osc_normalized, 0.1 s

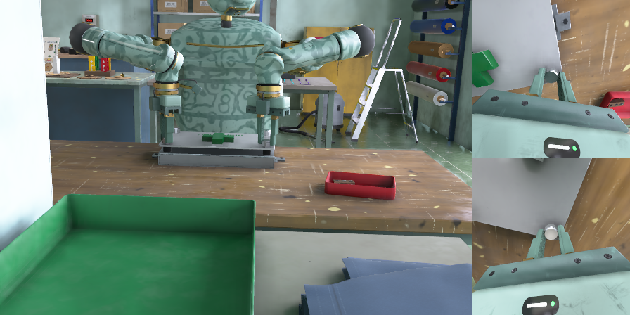R 507 -136 76, 0 0 -100, 88 48 0, 26. L 505 141 76, 0 0 -100, 43 90 0, 26. Base. Camera 1954 112 377, -97 -4 -24, -4 100 2

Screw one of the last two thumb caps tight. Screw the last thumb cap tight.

[0.000, -0.001, 0.000, 0.010, -0.001, -0.344, 1.00, 0.000, 0.000, 0.000, 0.000, 0.000, -0.337, 1.00, 0.000, 0.000, 0.000]
